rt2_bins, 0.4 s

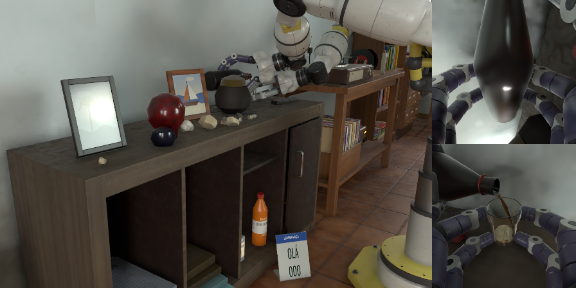R 882 -141 772, 94 13 -31, 14 -99 1, 58, tips 30 -41 235, 29 42 235, -29 34 233, -29 -34 233. L 941 42 846, 91 26 -34, -37 8 -93, 72, tips 30 48 234, 29 -49 234, -29 -53 234, -29 52 234. Camera 55 1700 1057, 48 -84 -27, -87 -50 1

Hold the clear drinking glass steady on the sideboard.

0 128 128 128 128 128 128 200 128 125 128 128 132 128 128 131 128 128 125 128 128 128 128 130 128 128 183 128 128 128 128 128 128 128 128 128 128 128 128
